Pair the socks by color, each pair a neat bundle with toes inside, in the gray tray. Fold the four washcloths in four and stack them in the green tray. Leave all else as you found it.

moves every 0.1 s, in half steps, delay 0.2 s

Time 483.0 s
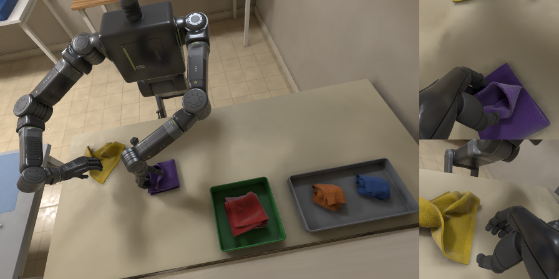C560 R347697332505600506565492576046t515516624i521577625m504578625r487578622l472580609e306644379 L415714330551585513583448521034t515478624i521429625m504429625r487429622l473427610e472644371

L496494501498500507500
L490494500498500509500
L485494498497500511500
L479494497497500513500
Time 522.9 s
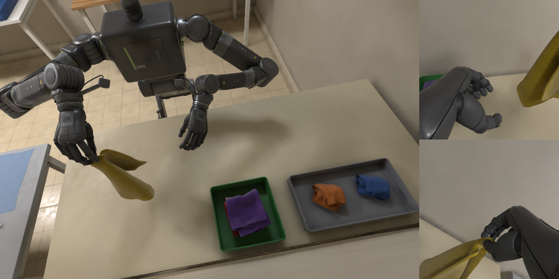C560 R402622312506593463516463409000t513545622i523557626m504559627r487550622l473552609e322614364 L456661344439573468475521595044t515483624i521424625m504424625r488424622l473421609e540661424

hold
hold
hold
hold
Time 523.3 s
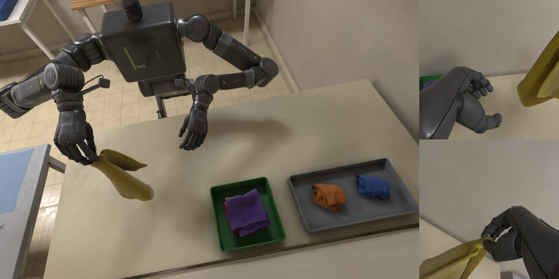C560 R402622312506593463516463409000t513545622i523557626m504559627r487550622l473552609e322614364 L456661344439573468475521595044t515483624i521424625m504424625r488424622l473421609e540661424

hold
hold
hold
hold
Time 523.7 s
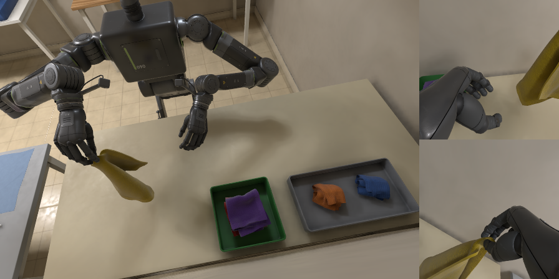C560 R402622312506593463516463409000t513545622i523557626m504559627r487550622l473552609e322614364 L456661344439573468475521595044t515483624i521424625m504424625r488424622l473421609e540661424

hold
hold
hold
hold
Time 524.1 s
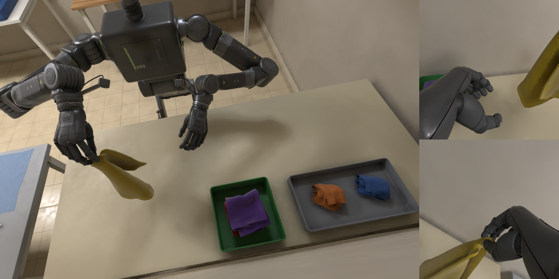C560 R402622312506593463516463409000t513545622i523557626m504560627r487550622l473552609e322614364 L456661344439573468475521595044t515483624i521424625m504424625r488424622l473421609e540661424

hold
hold
hold
hold
